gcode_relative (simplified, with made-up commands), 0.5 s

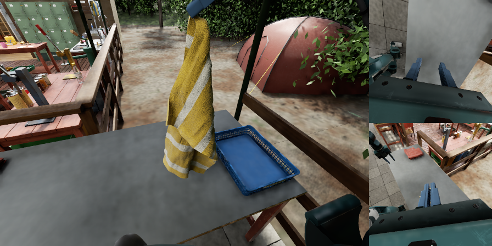R 454 -157 1442, 46 67 -58, 88 -42 22, 4. L 376 399 1142, 18 -1 -98, 98 0 18, 44. Base. Head -18 38. Camera 111 -26 1446, 75 -24 -62, -31 -95 0

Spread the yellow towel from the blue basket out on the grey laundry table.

T1 G91 G1 X0.0 Y0.0 Z0.0 A0.0 B0.0 C0.0 S0.0
M100 (base) -3.7 26.4 0.0
